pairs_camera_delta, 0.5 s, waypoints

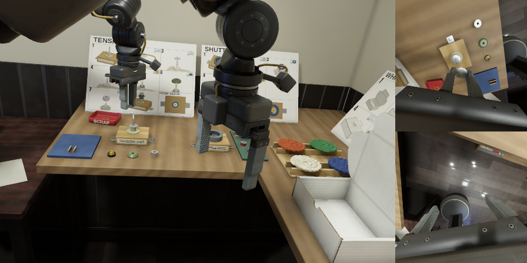R 43 49 494, -10 90 41, 56 39 -73, 110. L -213 -85 940, -10 91 40, -47 31 -82, 26. Camera 462, 10 -90 -41

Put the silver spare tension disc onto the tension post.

R: position x=+0 y=+0 z=+0 rotation rx=+0.0 ry=+0.0 rz=+0.1 | L: position x=+12 y=+18 z=+21 rotation rx=+1.0 ry=-2.4 rz=-1.2 grip=-10
